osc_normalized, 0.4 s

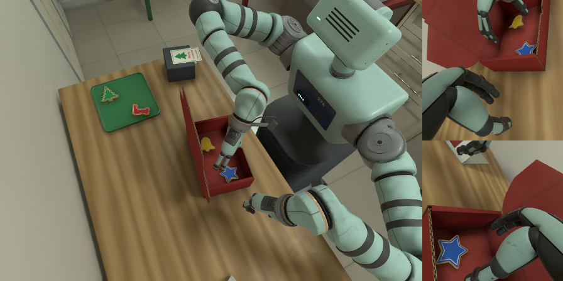R 470 48 99, 0 0 -100, 88 47 0, 74, tips 13 -4 105, 18 82 105, 3 82 105. L 470 229 129, -10 13 -99, -62 77 17, 32, tips 13 -16 104, 18 -62 106, 4 -61 106. Base. Camera 679 285 759, -25 -41 -87, -89 44 5

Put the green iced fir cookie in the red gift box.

[-0.097, -0.591, 0.101, 0.006, 0.000, -0.231, -0.83, 0.000, 0.000, 0.000, 0.000, 0.000, 0.000, 0.000, 0.000, 0.000, -0.001, -0.003, 0.001, 0.000, 0.000, 0.000, 0.19, 0.000, 0.000, 0.000, 0.000, 0.000, 0.000, 0.000, 0.000, 0.000, 0.000, 0.000, 0.000]
